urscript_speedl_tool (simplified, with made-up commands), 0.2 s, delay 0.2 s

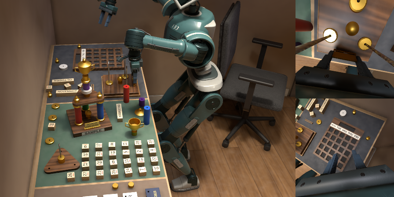R -236 997 2080, -32 88 -36, -75 0 66, 44. L -31 1141 1705, 1 100 0, -13 0 99, 69. Base. Camera 1202, 2 60 80, 100 -4 0

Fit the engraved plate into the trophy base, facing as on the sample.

right: speedl(in_tool([0.000, 0.000, 0.000, 0.00, 0.00, 0.00]), a=5)
right: rq_move(152)
left: speedl(in_tool([0.000, 0.000, 0.002, 0.00, 0.00, 0.00]), a=5)
left: rq_move(119)
set_base([0.000, 0.000, 0.00])
